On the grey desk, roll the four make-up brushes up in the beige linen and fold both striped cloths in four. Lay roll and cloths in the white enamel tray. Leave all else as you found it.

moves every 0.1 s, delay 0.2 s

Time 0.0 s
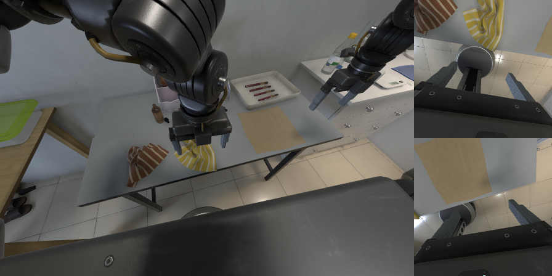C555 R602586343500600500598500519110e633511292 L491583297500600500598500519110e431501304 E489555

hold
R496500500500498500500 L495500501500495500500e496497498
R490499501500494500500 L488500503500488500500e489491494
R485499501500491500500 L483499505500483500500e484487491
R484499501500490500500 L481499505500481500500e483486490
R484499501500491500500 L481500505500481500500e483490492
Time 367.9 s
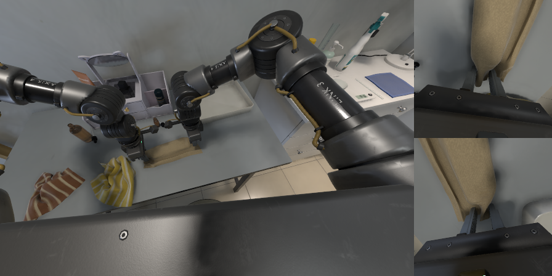C558 R479639331500600500467500594027e532539333 L428639312500600500533500406028e376538308 E495558

R500500500500500500494 L500500500500500500494
hold
hold
hold
R500500500500500500495 L500500500500500500494
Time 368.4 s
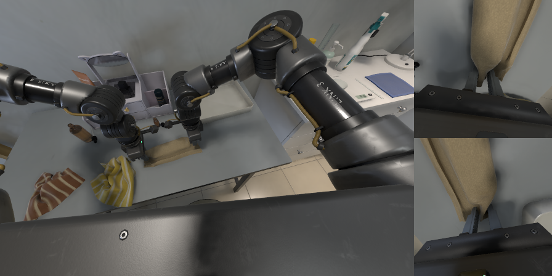C558 R479639331500600500467500594021e532539333 L428639312500600500533500406022e376538308 E495558

hold
hold
hold
R500500500500500500494 L500500499500500501495
hold
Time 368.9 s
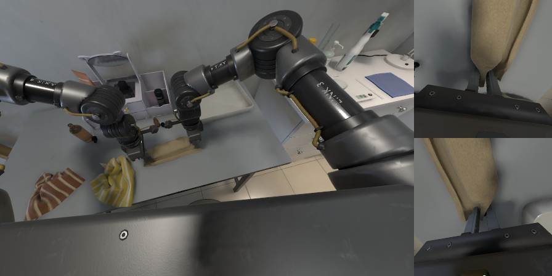C558 R479639331500600500467500594017e532539333 L428639312500600500533500406016e376538308 E495558

hold
hold
R500500500500500500497 L500500500501500500497
R500500500500500500497 L501500500501500500504
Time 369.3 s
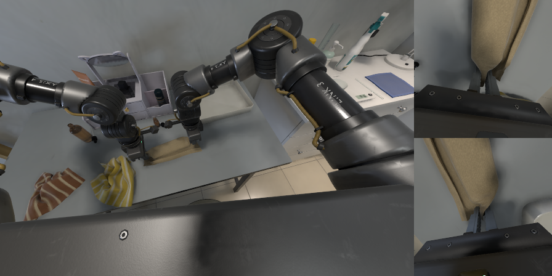C558 R479639331500600500467500594011e532539333 L428639311500600500533500406011e377538308 E495558

L500500500500500500500
hold
hold
hold
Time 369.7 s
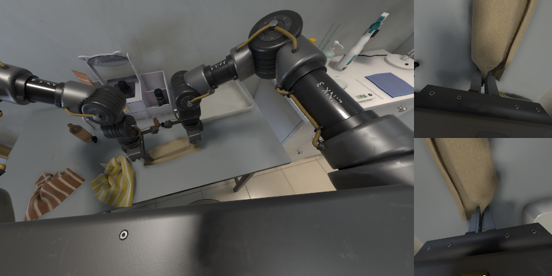C558 R479639331500600500467500594006e532539333 L428639311500600500533500405008e377538308 E495558

R501500500500500500495 L500500500500500500490
hold
hold
hold
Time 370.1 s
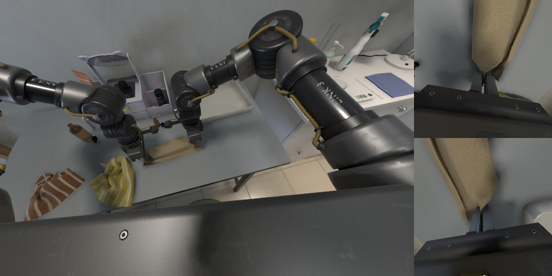C558 R479639331500600500467500594004e532539333 L428639311500600500533500405007e377538308 E495558

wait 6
L500499500501500500510
L500499500502500500508
L500499500502500501500
L501500500503500501500
L501499500507500502500
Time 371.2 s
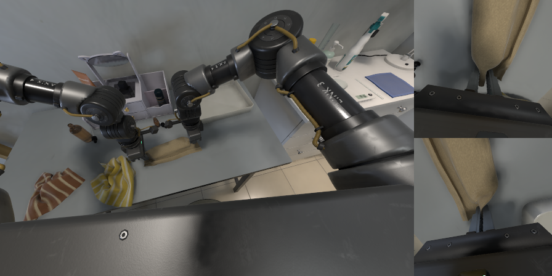C558 R479639331500600500467500595004e532539333 L428639312500600502533502406015e377538308 E495558

L500499500511500504500
L500499500513500505500
L500499500513500505500e527498515
L500499500514500505500
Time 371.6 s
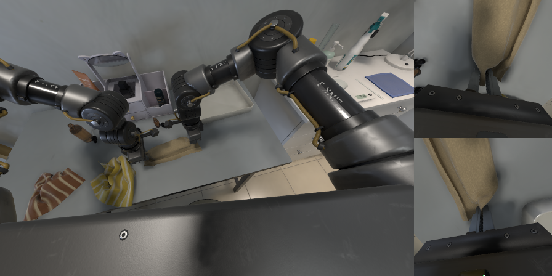C558 R479639331500600500467500594004e532539333 L428639312496599513532513406015e379538310 E495558

L500499500514500505500
L502500500513501504500e556491521
L502501500511501503500e584469520
L500501502507500503496e574467513
